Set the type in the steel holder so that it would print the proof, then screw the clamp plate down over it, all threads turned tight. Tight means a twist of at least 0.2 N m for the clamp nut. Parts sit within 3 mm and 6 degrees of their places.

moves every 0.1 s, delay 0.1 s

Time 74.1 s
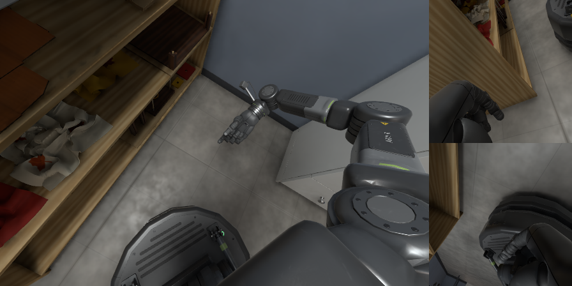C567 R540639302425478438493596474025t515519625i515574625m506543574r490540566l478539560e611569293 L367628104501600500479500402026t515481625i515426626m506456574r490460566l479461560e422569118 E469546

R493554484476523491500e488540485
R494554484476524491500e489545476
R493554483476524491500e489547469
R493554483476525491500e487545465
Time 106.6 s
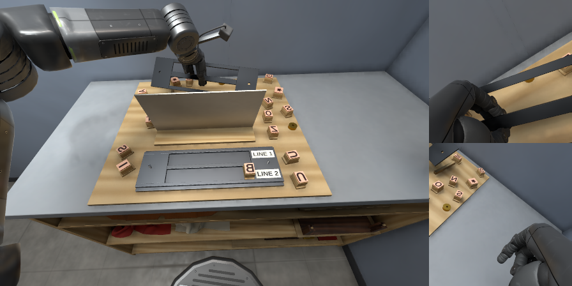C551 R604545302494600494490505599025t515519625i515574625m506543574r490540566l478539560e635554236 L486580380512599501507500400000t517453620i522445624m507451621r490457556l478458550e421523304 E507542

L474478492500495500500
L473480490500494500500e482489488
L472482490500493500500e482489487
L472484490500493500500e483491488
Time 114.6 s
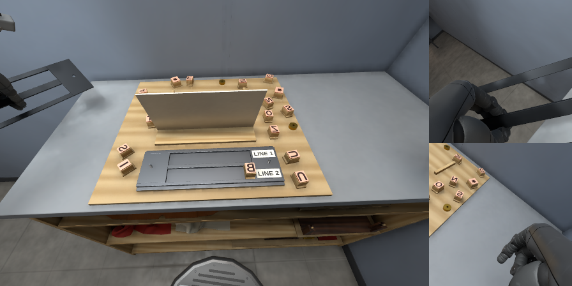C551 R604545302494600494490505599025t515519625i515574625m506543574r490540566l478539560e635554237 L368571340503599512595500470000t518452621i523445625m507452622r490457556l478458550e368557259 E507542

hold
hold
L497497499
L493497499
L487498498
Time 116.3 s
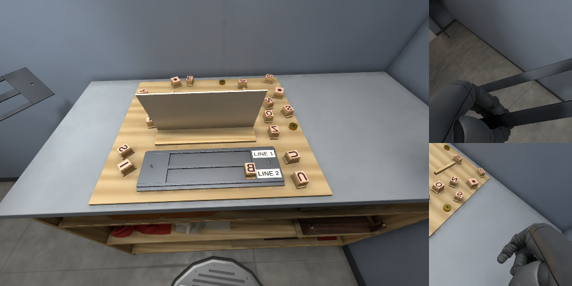C551 R605545302494600494490505599025t515519625i515574625m506543574r490540566l478539560e636554237 L332580335502599512599500483000t518452621i526446625m508451622r490457556l478458550e365553248 E507542

L474514487500494500500
L476516486500493501500
L478518485500493501500
L479519484500493500500
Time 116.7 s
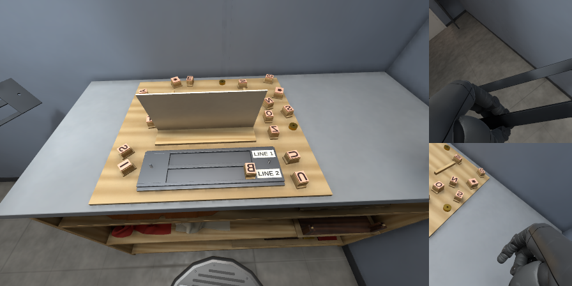C551 R605545302494600494490505599025t515519625i515574625m506543574r490540566l478539560e636554237 L323586330501599512600500491000t518452621i526446625m508451622r490457556l478458550e364551245 E507542

L480519483500493500500
L482520482500494501500
L485521481501494501500
L486522480501494500500
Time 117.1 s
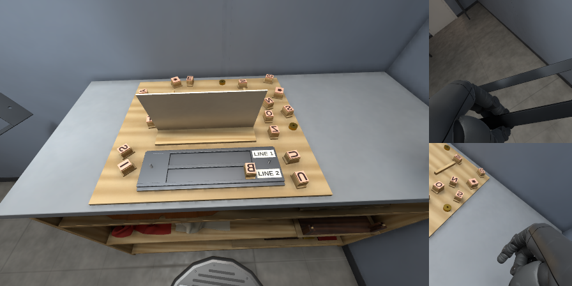C551 R605545302494600494490505599025t515519625i515574625m506543574r490540566l478539560e636554237 L314595324500599512600500500000t518452621i526446625m508452622r490457556l478458550e364548242 E507542

L487522480500494500500
L488523479500494500500t504471481i494517492
L490525479500494500500
L492526477500495501500
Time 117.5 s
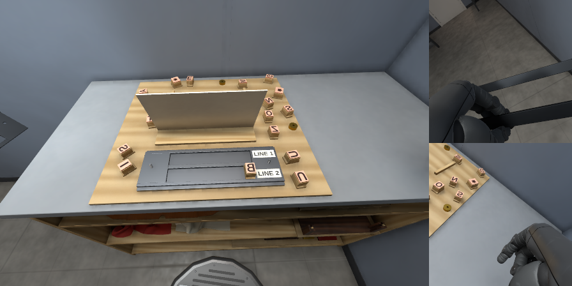C551 R605545302494600494490505599025t515519625i515574625m506543574r490540566l478539560e636554237 L308607314499599512599500510000t518451621i529448624m508452622r490457556l478458550e364543238 E507542

L493527476500495501500
L494527475500496500500
L495528475500497500500
L497529474500498500500
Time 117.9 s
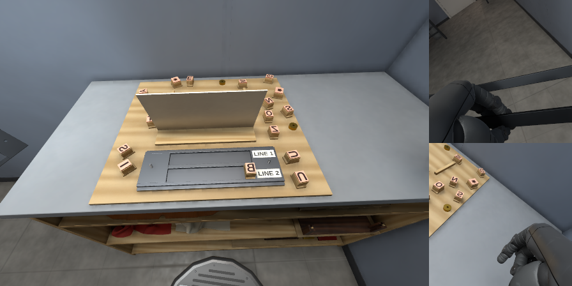C551 R605545302494600494490505599025t515519625i515574625m506543574r490540566l478539560e636554237 L305620304498599512599500516000t518451621i529448624m508451622r490457556l478458550e364541237 E507542

L498529473500498500500
L499530473
L500530473t505471481i491516493
L502530472
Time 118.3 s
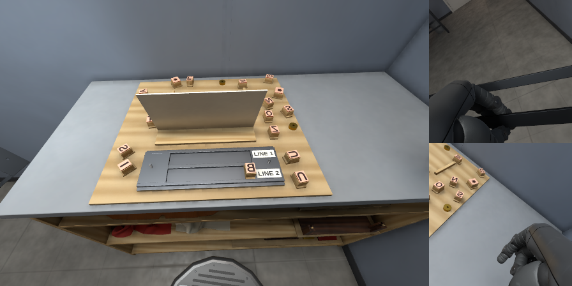C551 R605545302494600494490505599025t515519625i515574625m506543574r490540566l478539560e636554237 L304631295498599512598500518000t518451621i529448624m508451622r490457556l478458550e364540237 E507542

L503530472
L503530472t502475485i496521491
L504530473i497521491
L505529473
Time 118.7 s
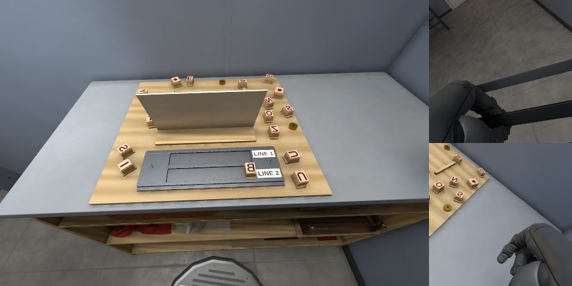C551 R605545302494600494490505599025t515519625i515574625m506543574r490540566l478539560e636554237 L304645284498599512598500518000t518451621i522444626m507452622r490457556l478458550e364542237 E507542

L506529472
L506528474t502474485m498508496
L506525476
L506521479
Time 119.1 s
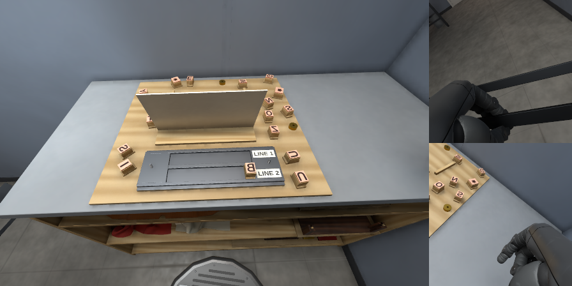C551 R605545302494600494490505599025t515519625i515574625m506543574r490540566l478539560e636554237 L306658272498599512598500518000t518451621i525446625m507452622r490457556l478458550e363546239 E507542

L505518481t502473484
L505514485
L504511487
L503508490
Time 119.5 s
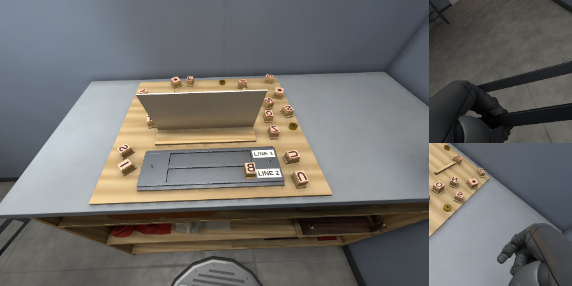C551 R605545302494600494490505599025t515519625i515574625m506543574r490540566l478539560e636554237 L308667265498599512598500518000t518451621i525446626m507452622r490457556l478458550e363551240 E507542

L503506493
L501502497
L501499499
hold
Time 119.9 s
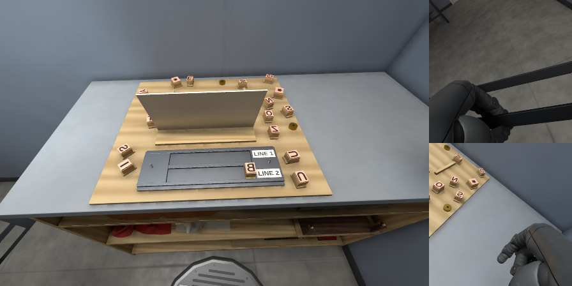C551 R605545302494600494490505599025t515519625i515574625m506543574r490540566l478539560e636554237 L309670262498599512598500518000t518451621i525446626m507452622r490457556l478458550e363553240 E507542

hold
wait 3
L500497501
hold
hold
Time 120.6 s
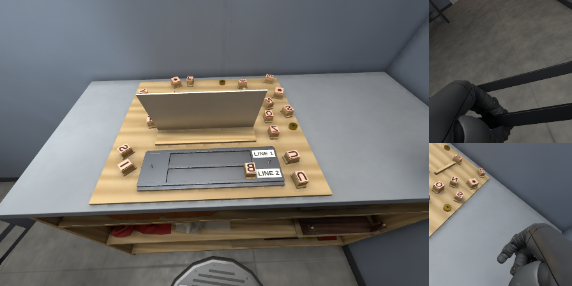C551 R605545302494600494490505599025t515519625i515574625m506543574r490540566l478539560e636554237 L309670262498599512598500518000t518451621i525446626m507452622r490457556l478458550e363553240 E507542

L501498501
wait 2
B497502505
B489508519
Lt503473483i494520490m498507496 B479514536
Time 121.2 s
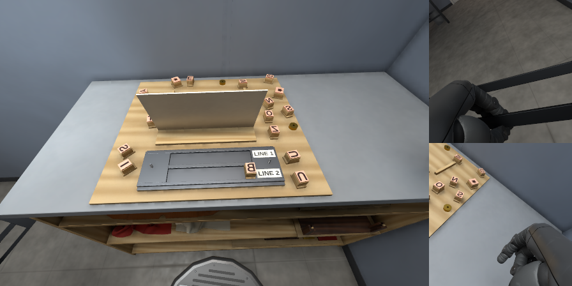C551 R604545302494600494490505599025t515519625i515574625m506543574r490540566l478539560e634554237 L309670262498599512598500518000t518451621i525446626m507452622r490457556l478458550e361553237 E507542

B473518547
B473518547
B480514536
B491507517
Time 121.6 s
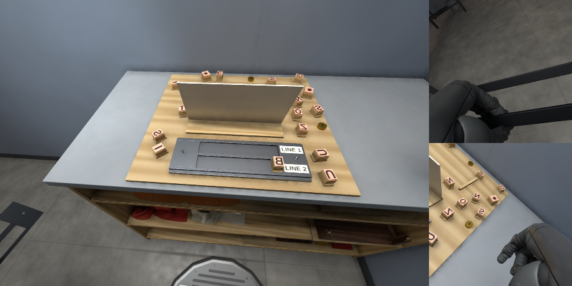C551 R605544302494600495490505599025t515519625i515574625m506543574r490540566l478539560e636554237 L309670262498599512598500518000t517451621i525447625m507452622r490457556l478458550e364553240 E507542

hold
L504495504
hold
hold
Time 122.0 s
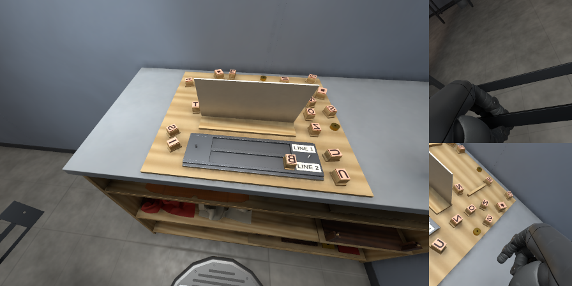C551 R605545303494600494490505599025t515519625i515574625m506543574r490540566l478539560e635554237 L309670262498599512598500518000t517451621i525447625m507452622r490457556l478458550e363553240 E507542

hold
hold
hold
hold
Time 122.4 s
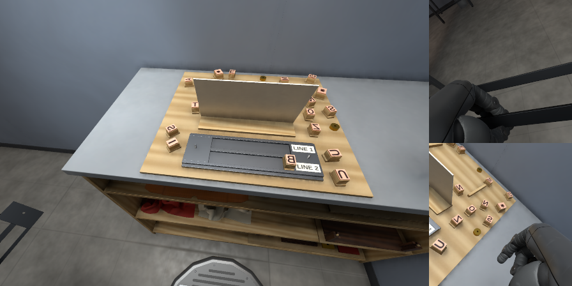C551 R605545302494600495490505599025t515519625i515574625m506543574r490540566l478539560e636554237 L309670262498599512598500518000t517451621i525447625m507452622r490457556l478458550e364553240 E507542

hold
hold
R501498500 L502501501
R501496500e500495500 L503504502
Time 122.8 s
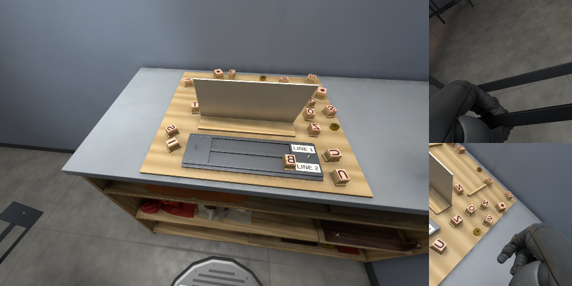C551 R605545302494600494490505599025t515519625i515574625m506543574r490540566l478539560e636554237 L309670262498599512598500518000t517451621i525447625m507452622r490457556l478458550e363553240 E507542

R501494500501500500500e501494497 L505508503
R501493500502500500500e501495496 L506510504t505473483i494520490
R502492500503500500500 L508513504
R502491500505500500500 L509516505t503474485m498508496
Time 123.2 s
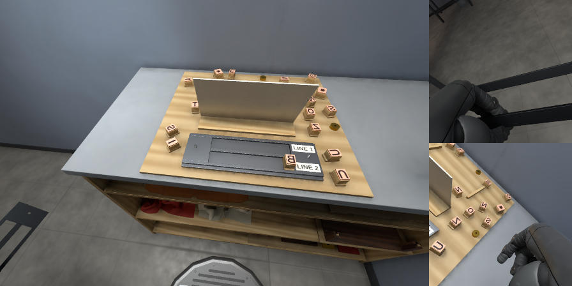C551 R605542303494600497490502599025t515519625i515574625m506543574r490540566l478539560e636552236 L312676264498599512598500518000t517451621i523446625m507452622r490457556l478458550e364558241 E507542

R501491499506500499500 L512521505
R501491499506500499500 L514524506i496520491m499510495
R501490499507500499500 L517526506t505474484m501512493
R501489499508500499500 L519527505m500511493
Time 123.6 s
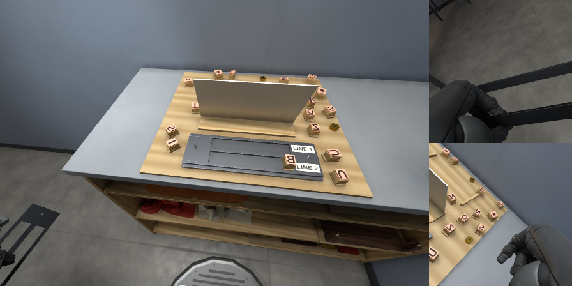C551 R605538303495600505490495599025t515519625i515574625m506543574r490540566l478539560e636552235 L316685266498599512598500518000t516450621i524446625m505453622r490457555l478458550e365565243 E507542

R501489498508500499500 L521527504500501500500i494521490m499508496
R501490499507500500500 L522526503500502500500m499507496
R501491499506500500500 L522523502500504501500m499506497
R501491499505500499500 L522522501501505500500m499507496
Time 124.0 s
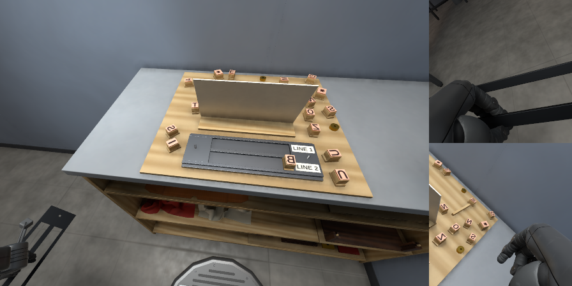C551 R604534303496599515490484598025t515519625i515574625m506543574r490540566l478539560e637551232 L324696267498599512599500516000t516450621i524446626m505453622r490457556l478458550e367575245 E507542

R501492500 L521520500501506500500m499508495e506519495
R501492500502500500500 L521519499500506500500t503474484m499506496e506519492
R501494500 L521517499500507500500i495523489m498504498e505518490
R502495500501500500500 L521516499501507500500e506516491
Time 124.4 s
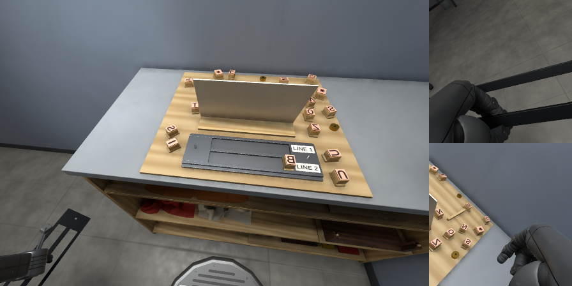C551 R604531302497598520490480597025t515519625i515574625m506543574r490540566l478539560e637551232 L334706267500599513600500507000t518450621i524445626m507453622r490457556l478458550e371585242 E507542

L522515497501507500500m498505498e505516490
L523515497501507500500m499507496e506516489
L523514496501507500500m499508495e506515488
L523513496501506500500m500509495e507515488
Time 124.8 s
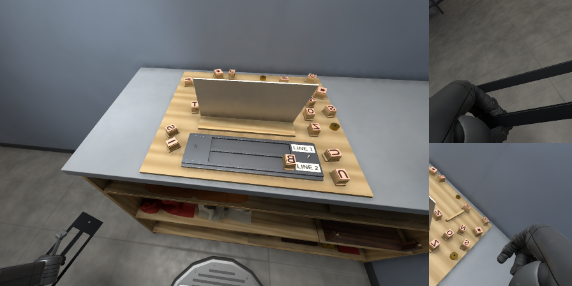C551 R605530302497598520490480597025t515519625i515574625m506543574r490540566l478539560e636550233 L342712266501599514600499498000t516450621i523446626m505453622r490457556l478458550e373590239 E507542

L523513495500506500500m499506497e508515488
L523512495500505500500m499504498e508514488
L521510495500504500500m500507496e507512488
L519508495m500508495e506511488
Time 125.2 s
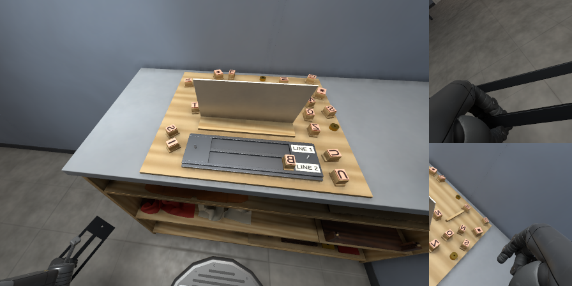C551 R605530302497598520490480597025t515519625i515574625m506543574r490540566l478539560e636550233 L353719264502599514599499489000t516450621i523446626m506454622r490457555l478458550e377597233 E507542

L516506496501502500500m499507496e506509489
L514505496m500507496e506508491
L511504497e505506493
L508502498e503505495
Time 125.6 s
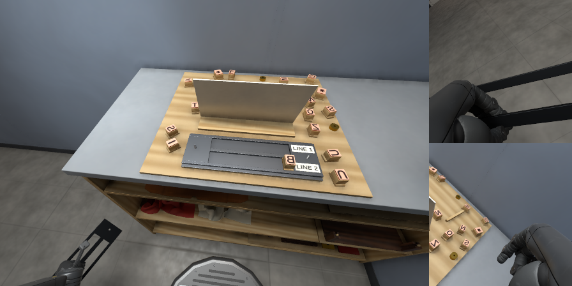C551 R605530302497598520490480597025t515519625i515574625m506543574r490540566l478539560e636551233 L359722263503599515599499487000t516450621i523446626m505454621r490457555l478458550e379601229 E507542

Le501502497
hold
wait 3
L500499500
L500500500
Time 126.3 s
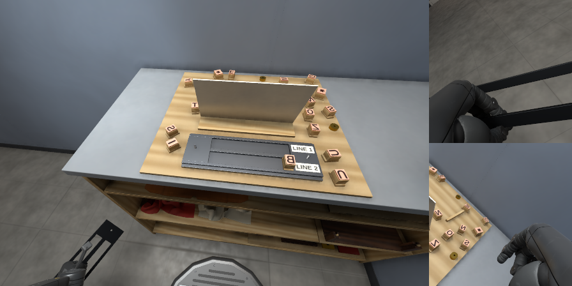C551 R605530302497598520490480597025t515519625i515574625m506543574r490540566l478539560e636551233 L359722262503599515599499487000t515450621i523446626m505454621r490457555l478458550e380601228 E507542

R500500502
hold
hold
R501499500
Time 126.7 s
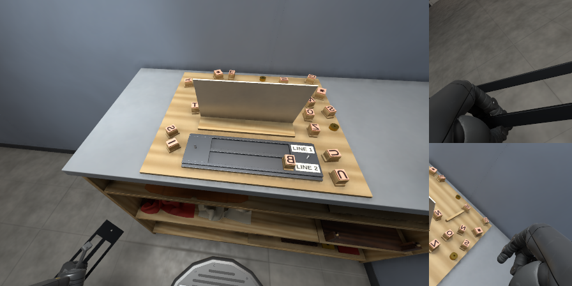C551 R604530303497598520490480597025t515519625i515574625m506543574r490540566l478539560e636551233 L359723262503599515599499487000t515450621i523446626m505454621r490457555l478458550e380602228 E507542

Li495523488
Le500501496
Le502503489
Le505505483
L500498500e506506481
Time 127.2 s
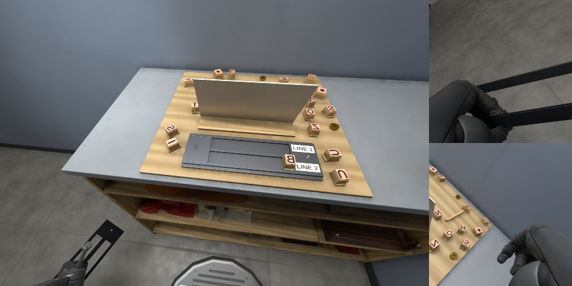C551 R605530303497598520490480597025t515519625i515574625m506543574r490540566l478539560e636550233 L360722262503599515599499487000t515450621i524447625m505454621r490457555l478458550e380602226 E507542

Le508507481
Le509508481
Le511508481
Le512509482
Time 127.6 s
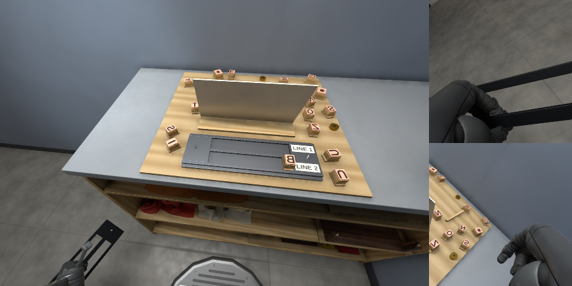C551 R605530303497598520490480597025t515519625i515574625m506543574r490540566l478539560e636550233 L359722262503599515599499487000t515450621i524447625m505454621r490457555l478458550e384605219 E507542

Le514510482
Le515511483
Le516512484
Le517511485
